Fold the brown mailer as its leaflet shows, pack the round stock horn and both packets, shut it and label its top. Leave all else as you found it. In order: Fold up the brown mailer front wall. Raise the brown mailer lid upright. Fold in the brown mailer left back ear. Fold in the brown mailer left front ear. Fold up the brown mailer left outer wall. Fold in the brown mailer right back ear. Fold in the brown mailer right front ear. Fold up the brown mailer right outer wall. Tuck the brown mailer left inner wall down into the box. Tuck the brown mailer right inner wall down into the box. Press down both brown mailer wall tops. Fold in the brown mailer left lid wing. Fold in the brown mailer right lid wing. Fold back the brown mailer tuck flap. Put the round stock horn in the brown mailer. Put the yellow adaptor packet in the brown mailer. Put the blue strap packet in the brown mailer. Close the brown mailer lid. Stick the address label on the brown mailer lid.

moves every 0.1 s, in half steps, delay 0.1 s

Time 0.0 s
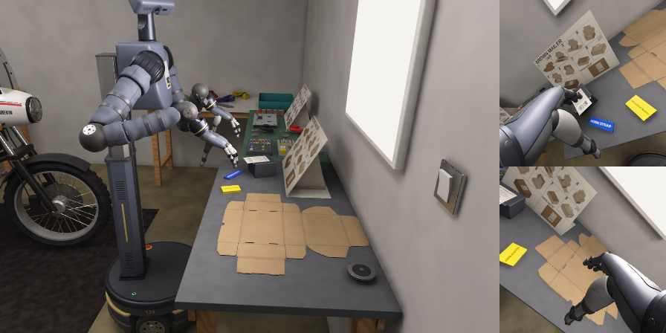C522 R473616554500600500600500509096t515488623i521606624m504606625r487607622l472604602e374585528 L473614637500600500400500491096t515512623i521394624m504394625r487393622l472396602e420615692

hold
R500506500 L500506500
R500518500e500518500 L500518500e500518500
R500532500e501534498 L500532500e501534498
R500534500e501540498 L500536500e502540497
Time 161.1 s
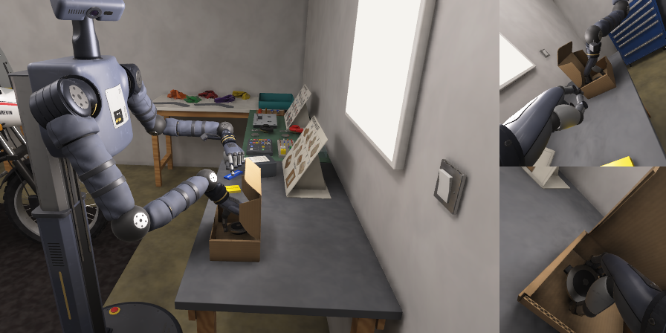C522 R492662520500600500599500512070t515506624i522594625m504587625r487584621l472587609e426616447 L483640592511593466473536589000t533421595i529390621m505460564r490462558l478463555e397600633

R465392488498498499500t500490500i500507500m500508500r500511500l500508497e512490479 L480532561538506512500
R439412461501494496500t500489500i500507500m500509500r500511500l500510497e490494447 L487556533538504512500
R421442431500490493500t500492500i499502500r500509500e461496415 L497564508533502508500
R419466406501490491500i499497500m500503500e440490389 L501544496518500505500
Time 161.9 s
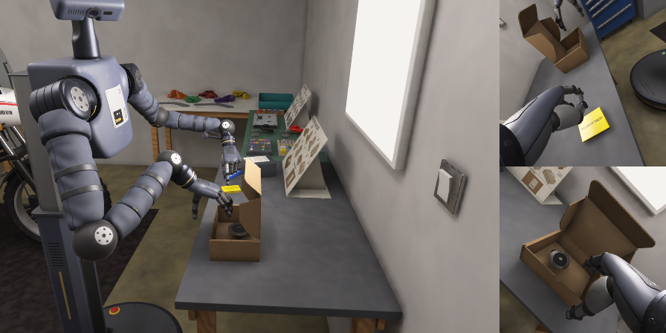C522 R471637495510600502597490521089t515495624i521598625m504598625r487599622l472599605e413609415 L479652606500600500475500597000t533421595i529390621m505460564r490462558l478463555e399594638

R500494372503492492500e434384377
R526494380503490492500e456378402
R555494392501484496500
R585492411499478497500
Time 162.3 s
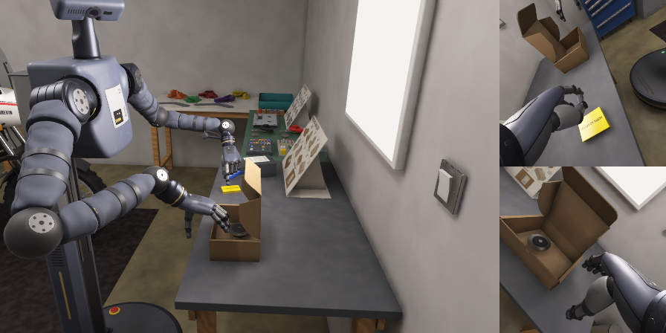C522 R472635468516599505595484527089t515495624i521598625m504598625r487599622l472598606e400586390 L478652606500600500476500597000t533421595i529390621m505460564r490462558l478463555e399594638

R597490428500478500500
R567492459501486498500
R525496485
hold
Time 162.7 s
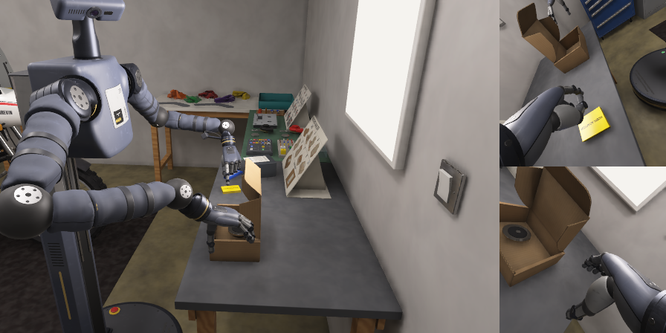C522 R489633453516598507590483540089t515495624i521598625m504598625r487599622l472598606e403574385 L479653606500600500476500597000t533421595i529390621m505460564r490462558l478463555e399594638

hold
hold
hold
R502502501
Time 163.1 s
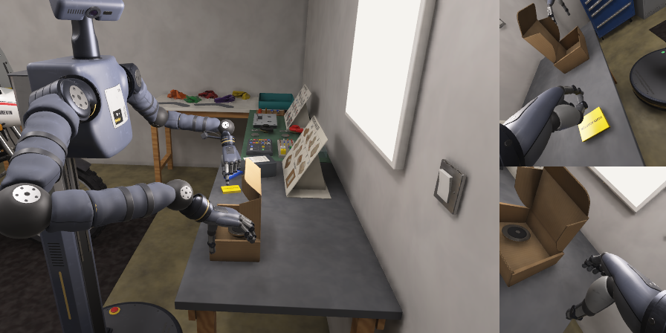C522 R489633453517598507590482540089t515495624i521598625m504598625r487599622l472598606e403574385 L478652606500600500476500597000t533421595i529390621m505460564r490462558l478463555e399594638

hold
R499500502
hold
hold
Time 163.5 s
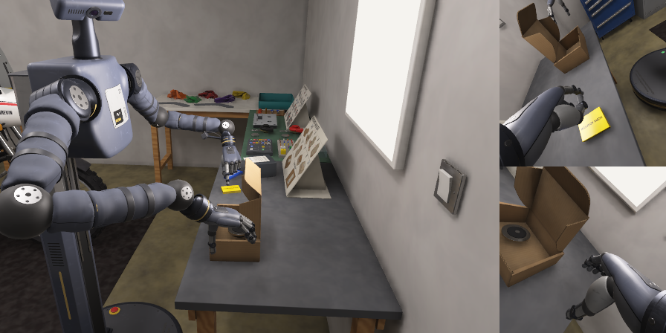C522 R489634453516598507590482540089t515495624i521598625m504598625r487599622l472598606e403574385 L479653606500600500476500597000t533421595i529390621m505460564r490462558l478463555e399594638

hold
Lt499502502i499501500
Lt498516516i497501501m500502511r500501503l501500501
Lt494543529i495503502m500490540r499501528l502505511
Lt489568529i494503503m499459558r498475558l500494540
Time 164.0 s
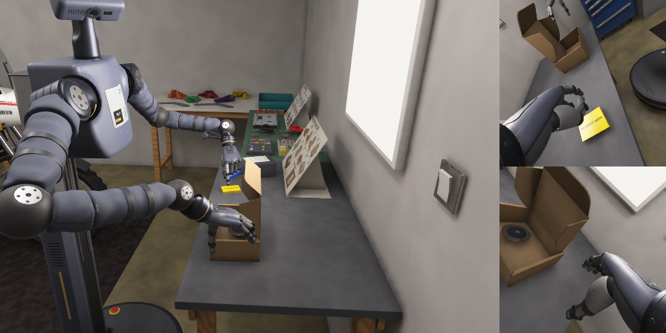C522 R489634453516598507590482540089t515495624i521598625m504598625r487599622l472598606e403574385 L479653606500600500476500597000t532429604i527390622m505462570r490463560l478463555e399594638

Lt486573514i495503502m499435547r496439558l495460552
Lt487551501m499444522r498436534l491429534
Lt492528495l496443510
Lm500489499r500483498
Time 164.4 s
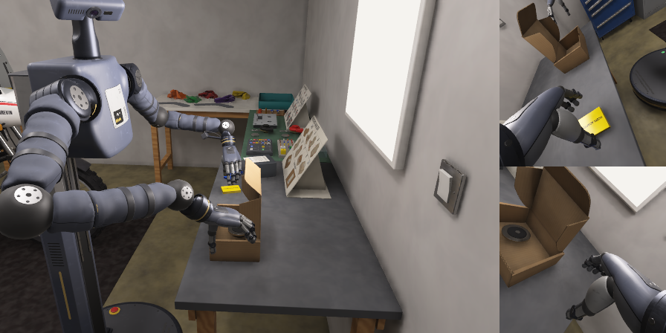C522 R489634453516598507590482540089t515495624i521598625m504598625r487599622l472598606e403574385 L479653606500600500476500597094t517505625i521394624m504400626r487407623l473414609e399594638

Lr500490499l500491496
Lr500493499l499494497
L501512498t500492502i500510502m500509500r500509500l499504502
L501534496500498500500t500488501m500512500r500511500l500508504
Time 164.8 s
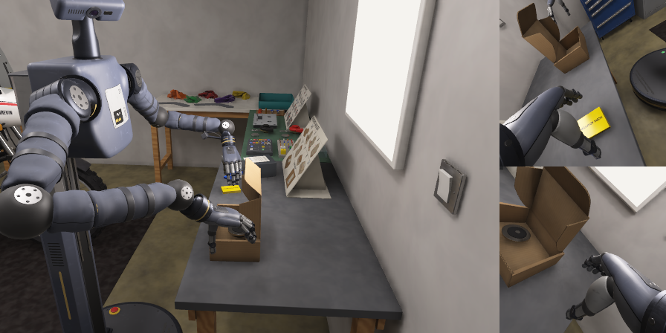C522 R489634453516598507590482540089t515495624i521598625m504598625r487599622l472598606e403574385 L479653606500600500476500597096t515512623i521394624m504394625r487394622l472397603e399594638

L501546496500496500500t500492501i500508501m500512500r500511500
L501542498t500496500i500504500m500505500l501502501
L500534500t500497500i500503500m500503500l500501501
L500530500t500498500i500499500m499500500
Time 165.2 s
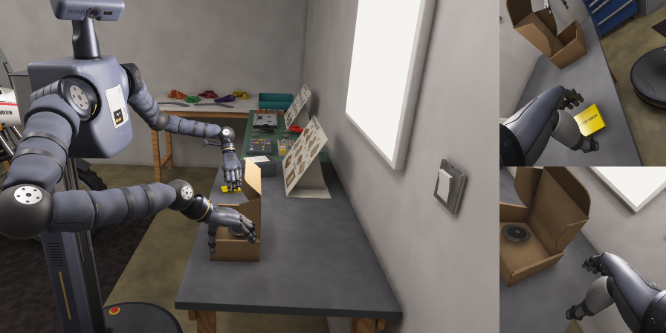C522 R489634453516598507590482540089t515495624i521598625m504598625r487599622l472598606e403574385 L479660606500600500474500597082t515502624i521404626m504407625r487407622l472405607e399597635

L500522500t500490501i500503501m500503500
L501510498t500498500i500502500m500501500
Lt500493500i500503500m500502500
Lt500503499i500499499m500499500
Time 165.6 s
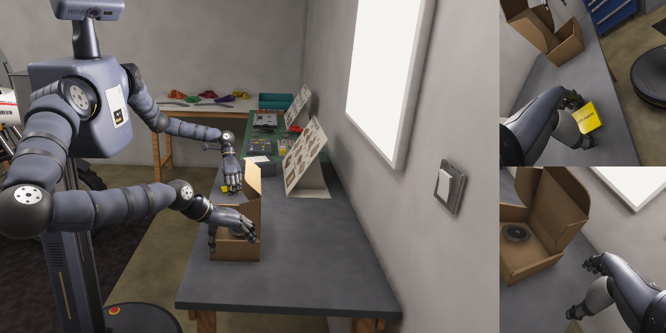C522 R489634453516598507590482540089t515495624i521598625m504598625r487599622l472598606e403574385 L479665605500600500474500597073t515496625i521407626m504409625r487407622l472406607e400599633

Li500500499
hold
hold
L497498501
hold
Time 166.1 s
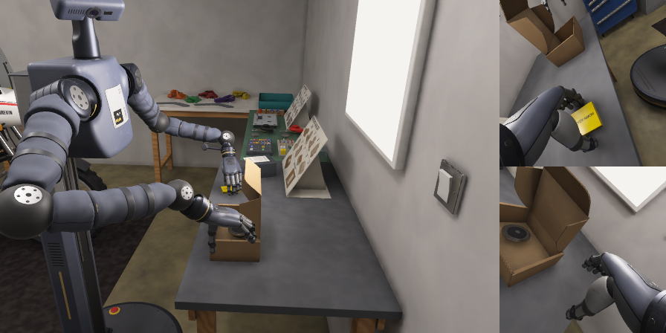C522 R489634453516598507590482540089t515495624i521598625m504598625r487599622l472598606e403574385 L479665605500600500474500597075t515498624i521408625m504408625r487407622l472406607e400599633

hold
hold
Lt500490500i500510500m500508500r500508500l501514502
Lt500486500i500514500m500512500r500511500l501517502
Lt500487500i500513500m500512500r500511500
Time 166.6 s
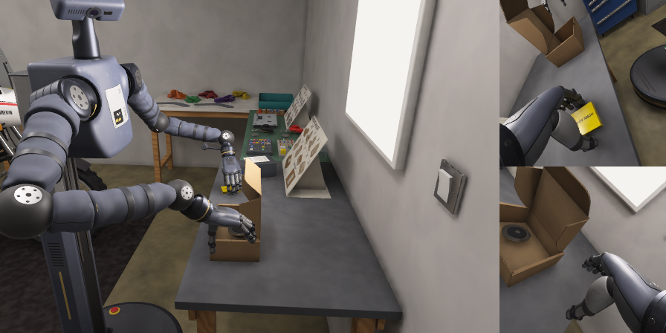C522 R489634453516598507590482540089t515495624i521598625m504598625r487599622l472598606e403574385 L479665606500600500474500597066t515494624i521413625m504412625r487411622l472414609e400599634

Lt500495500i500502500m500508500r500507500l500501500
Lt500497500i500501500m500499500r500506500l500499500
Lt500492500i500503500m500499500
Lt500489499i500505500m500500499r500502499
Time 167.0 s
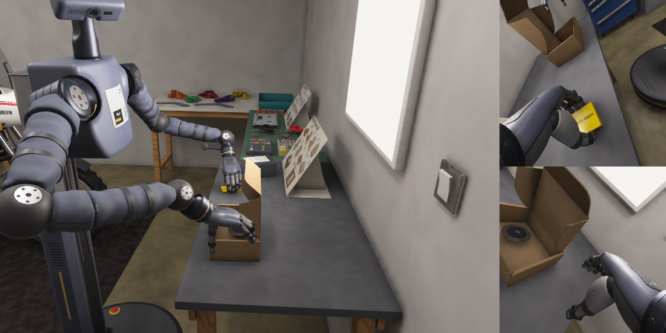C522 R489634453516598507590482540089t515495624i521598625m504598625r487599622l472598606e403574385 L479665606500600500474500597053t516487624i521419625m504419626r487420622l473420609e400599634

hold
Lt500488498i500507499m500504499l500503500
Li500508500m500504500
L500490500
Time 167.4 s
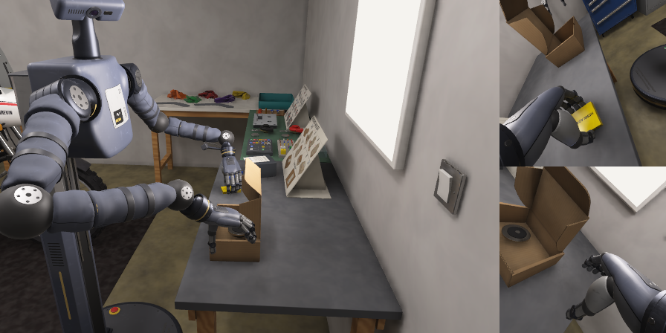C522 R489634453516598507590482540089t515495624i521598625m504598625r487599622l472598606e403574385 L479665606500600500474500597050t516485624i521420625m504419625r487420621l473422609e400599634

L500474500
L500452500497500501500i500507499
L500430500493500500500
L498414492488494497500
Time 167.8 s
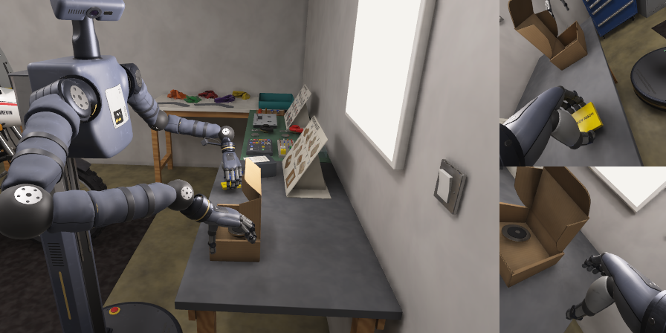C522 R489634453516598507590482540089t515495624i521598625m504598625r487599622l472598606e403574385 L479660605500600499474501597050t516485624i521421626m504420625r487420621l473423609e399597635

L494410474485482494500
L491426450487468494500
L488456429493456495500
L487480413495450497500
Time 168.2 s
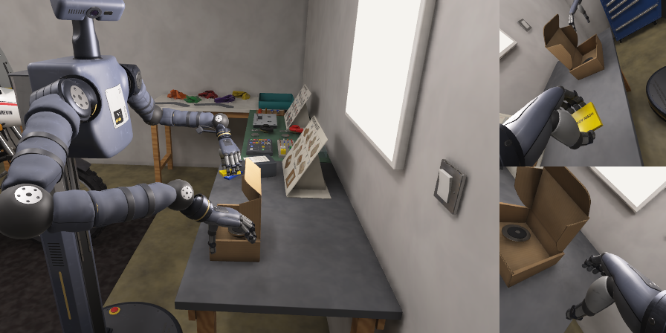C522 R489634453516598507590482540089t515495624i521598625m504598625r487599622l472598606e403574385 L478641598505599491458511590050t516486624i521421625m504420625r487420621l473423609e392592640

L486488408495448497500e456528480
L486488408497448498500e461546461
L486488411497448498500e467566439
L486488411498448496500e471582412
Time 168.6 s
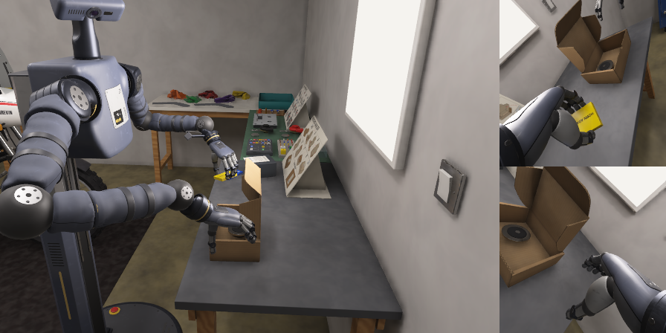C522 R489634453516598507590482540089t515495624i521598625m504598625r487599622l472598606e403574385 L475638578511599492428513568050t516486624i521421625m504420625r487420621l473423609e383598636

L486490411498448496500e471592386
L489488410498446496500
L489488410497446498500
L491490431498458499500
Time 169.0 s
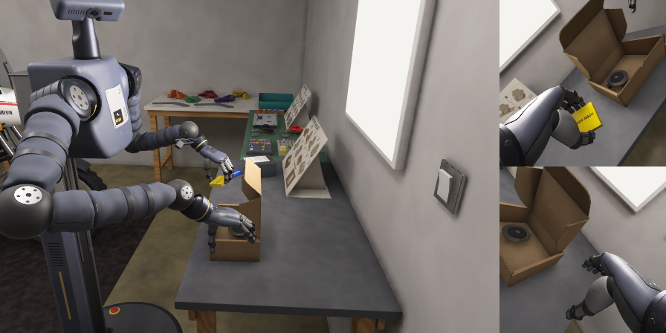C522 R489634453516598507590482540089t515495624i521598625m504598625r487599622l472598606e403574385 L472636562515599494410516540050t516486624i521421625m504420625r487420621l473423609e377616612

L495494468501480498500t499488499
hold
hold
hold
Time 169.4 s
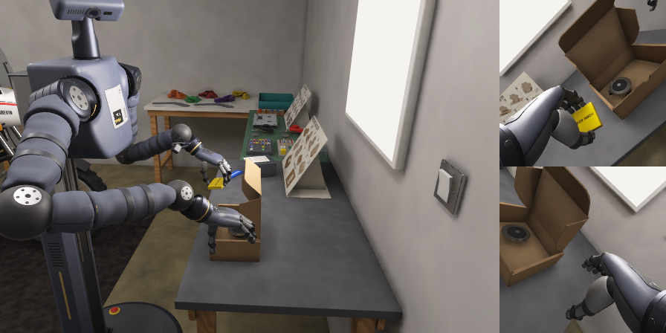C522 R489634453516598507590482540089t515495624i521598625m504598625r487599622l472598606e403574385 L471635553517598496404518522050t515486624i521421625m504420625r487420621l473423609e375623596

hold
L501502445501496506500
L501504392502492508500e551524426
L502504366502490508500e581518442
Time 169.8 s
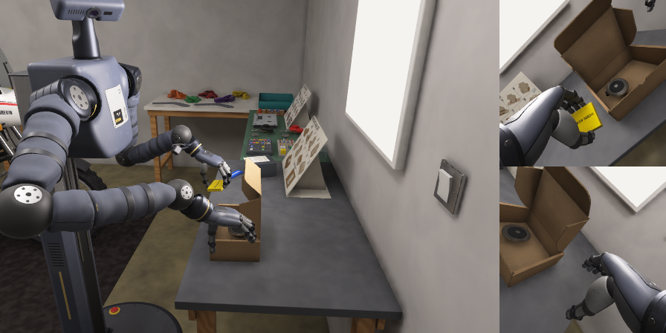C522 R489634453516598507590482540089t515495624i521598625m504598625r487599622l472598606e403574385 L471635549516599497404516521050t515486624i521421625m504420625r487420621l473423609e376624592

L503506371503490509500e601508462
L510506379500490510500e615500460
L519508387500490510500e618492452
L537512399500490510500e597488433
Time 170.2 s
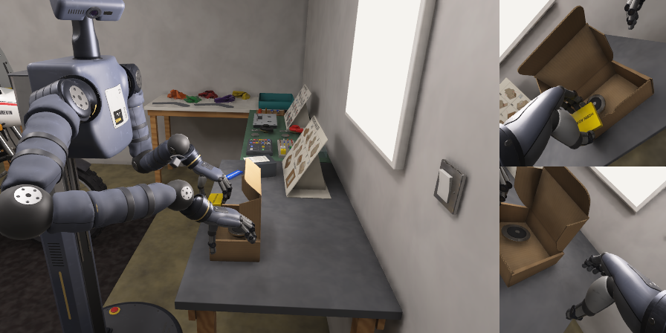C522 R489634453516598507590482540089t515495624i521598625m504598625r487599622l472598606e403574385 L472637519508600499401508513050t515486624i521421625m504420625r487420621l473423609e396626581

L552514410499490509500e574484420
L560514415499490509500e578474432
L559518424500490507500e589462454
L551538450499492504500e578466485
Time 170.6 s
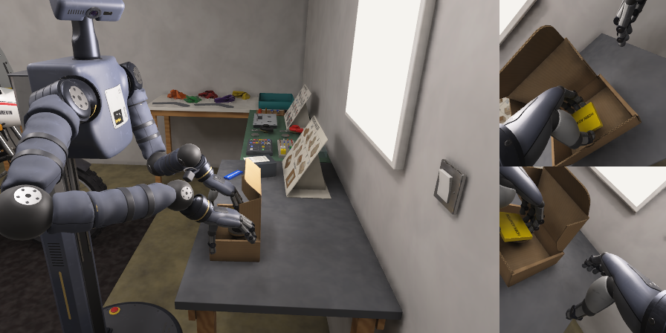C522 R489634453516598507590482540089t515495624i521598625m504598625r487599622l472598606e403574385 L483640499502600501400502505050t515486624i521421625m504420625r487420621l473423609e415622566

L538560473e555476508
L526574491e532486517
L519574501e511494512
L511562502e497502505
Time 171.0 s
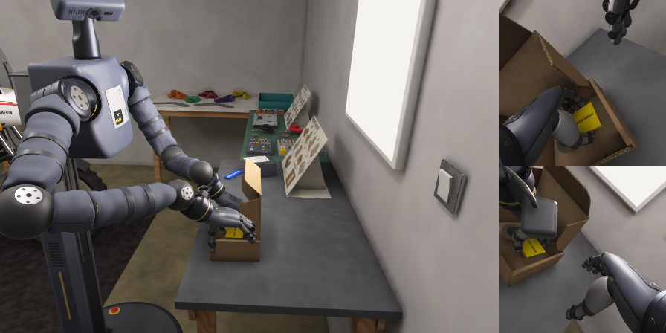C522 R489634453516598507590482540089t515495624i521598625m504598625r487599622l472598606e403574385 L491653494500600501400500502050t515486624i521421625m504420625r487420621l473423609e429616565

L504548501e493504500
L500536500
L499528502t501488498i499507499r501501501
L499516502
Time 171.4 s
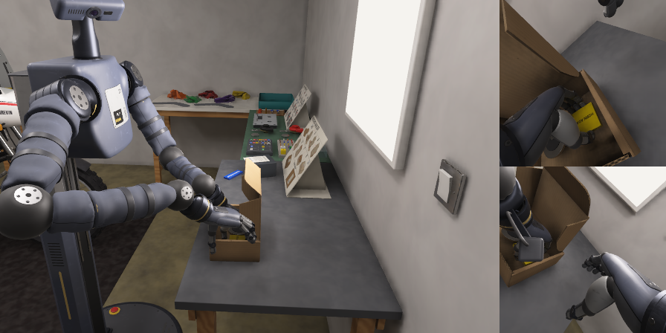C522 R489634453516598507590482540089t515495624i521598625m504598625r487599622l472598606e403574385 L492663494500600500400500503050t515486624i521421625m504420625r487420621l473423609e428617566

hold
L500500500500498500500
hold
hold
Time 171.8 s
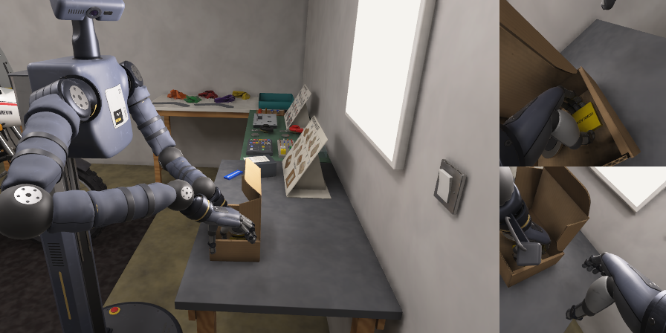C522 R489634453516598507590482540089t515495624i521598625m504598625r487599622l472598606e403574385 L492664494500600500400500502050t515485624i521421625m504420625r488419622l473423609e427617565

Lt501491499i500505499m500502499
Lt500497500i500502500m500501500r500501500
Lt500501500i500499500m500499500r500499500l500499500
Lt500502500i500498500m500498500r500497500l500497500
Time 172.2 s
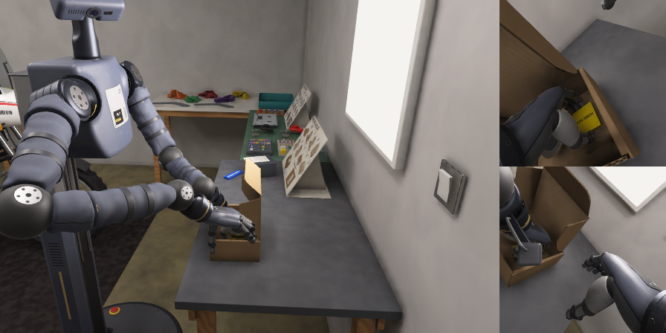C522 R489634453516598507590482540089t515495624i521598625m504598625r487599622l472598606e403574385 L492664494500600500400500502051t516486624i521420625m504420625r488420622l473423609e427617565

Lt500503500i500497500m500496500r500496500l500496500
Lt500504500i500496500m500495500r500495500l500495500
Lt500507500i500493500m500494500r500494500l500491500
Li500495500
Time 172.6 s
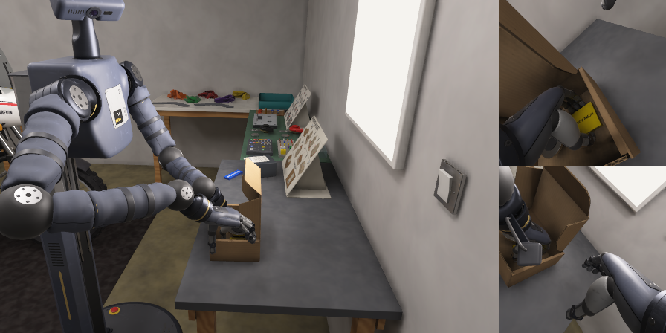C522 R489634453516598507590482540089t515495624i521598625m504598625r487599622l472598606e403574385 L492664494500600500400500502059t515490624i521416625m504415625r488415622l473418609e427617565

Lr500497499
hold
L500496500l500498500
L500472500
L496442499l500498499
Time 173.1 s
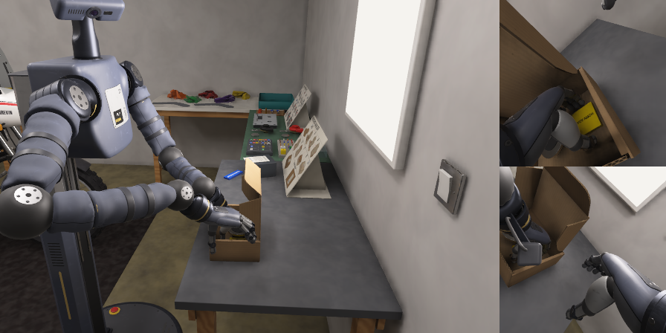C522 R489634453516598507590482540089t515495624i521598625m504598625r487599622l472598606e403574385 L492664494500600500400500502068t515495624i521412625m504412625r488411621l472411609e427617565

L485412504
L469398513500502500500e511496515
L450412538501506496500
L435438567500510493500
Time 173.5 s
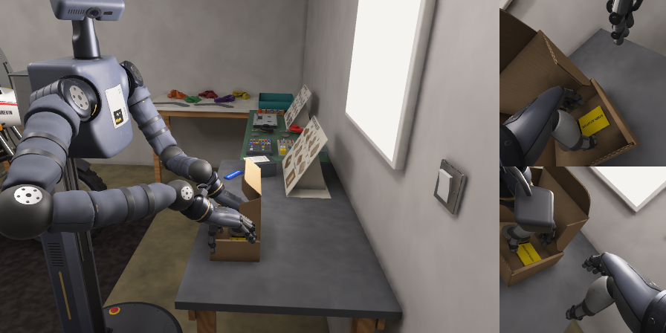C522 R489634453516598507590482540089t515495624i521598625m504598625r487599622l472598606e403574385 L489647495501600500400501502068t515495624i521412625m504412625r488411621l473413610e429617567

L426464590500512493500
L430478602500514493500
L450488611500512493500e455492629
L472492619500512493500e456474639
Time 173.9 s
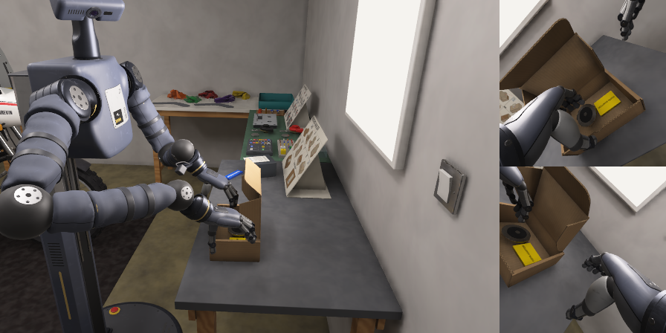C522 R489634453516598507590482540089t515495624i521598625m504598625r487599622l472598606e403574385 L475637512507600499401507511068t515495624i521412625m504412625r488411621l473413610e421619586

L487494625498510492500e452458644
L495496625498510492500e448442644
L497494624500510490500e446424640
L499494615498510492500
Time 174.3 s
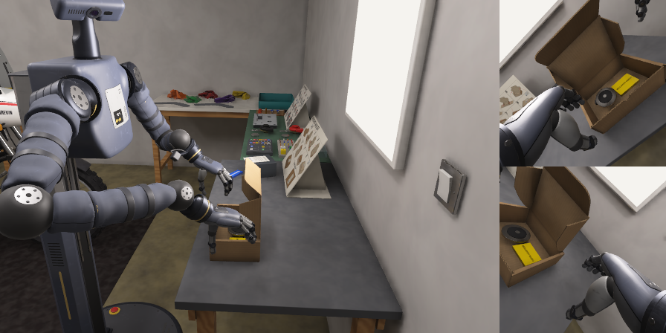C522 R489634453516598507590482540089t515495624i521598625m504598625r487599622l472598606e403574385 L471636537513599497403513518068t515495624i521412625m504412625r488411621l473413610e411611616

L499496572
L499498526
L500500500501500498500
hold
